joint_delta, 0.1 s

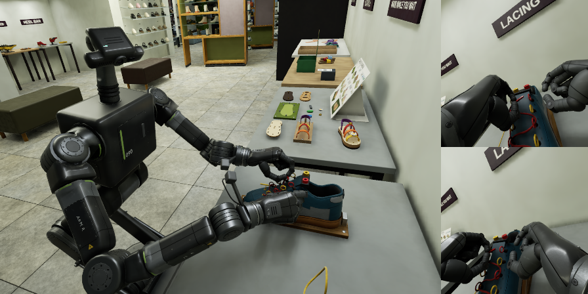R joints 48 28 -34 92 67 -27 40, 640 -55 135, 22 91 -36, 94 -9 34, 5, tips 18 33 107, 18 62 108, 6 43 74, -10 40 66, -22 39 60. L joints 52 8 -50 103 -28 -76 69, 627 10 142, 73 -9 -68, -67 -24 -70, 0, tips 18 -39 106, 19 -52 108, 7 -45 63, -10 -43 56, -22 -41 51. Torso joints 203. Base. Camera 668 -660 607, -31 82 -47, 94 32 -6

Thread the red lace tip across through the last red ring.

Rt500500500i500500500m500500500r500500500l500501499 L500497498492496505503501t501493496i501506497m500500500r500500500l501501501 B500500500
